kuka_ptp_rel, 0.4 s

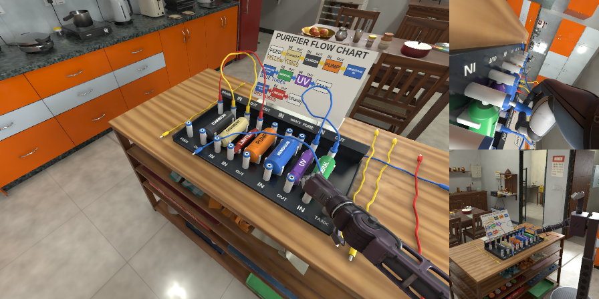R joints 40 46 -68 102 -20 -17 9, 570 -86 109, 92 -3 -39, 10 98 16, 3, tips 13 27 90, 16 47 91, 5 37 53, -8 36 47, -18 35 42. Torso joints 753. Base. Head 22 46. Camera 126 28 616, 65 26 -72, 37 -93 0

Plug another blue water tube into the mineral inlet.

PTP_REL {A1 -2.01, A2 -0.14, A3 1.67, A4 0.79, A5 -2.11, A6 -0.28, A7 -0.15}
GRIP(0.0)
